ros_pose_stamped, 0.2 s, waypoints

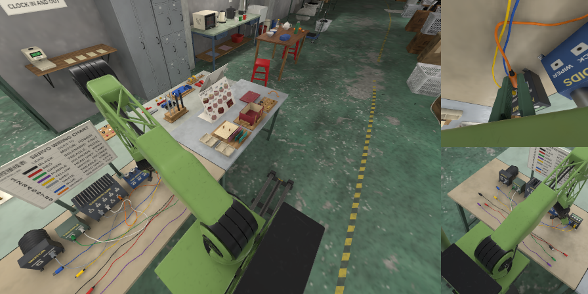R 731 -94 72, 28 -20 -94, 58 82 -1, 12. Base. Camera -12 133 1062, 40 -52 -75, -79 -61 0
pose: {position: {x: 0.7310, y: -0.0939, z: 0.0716}, orientation: {x: 0.297, y: 0.939, z: -0.056, w: 0.165}}
gripper: {position: 0.0119}
base: {forward: 0.0000, left: 0.0000, turn_left: 0.000}

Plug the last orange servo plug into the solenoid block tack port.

pose: {position: {x: 0.7253, y: -0.0212, z: 0.0622}, orientation: {x: 0.096, y: 0.980, z: -0.019, w: 0.172}}
gripper: {position: 0.0000}
base: {forward: 0.0000, left: -0.0004, turn_left: 0.000}
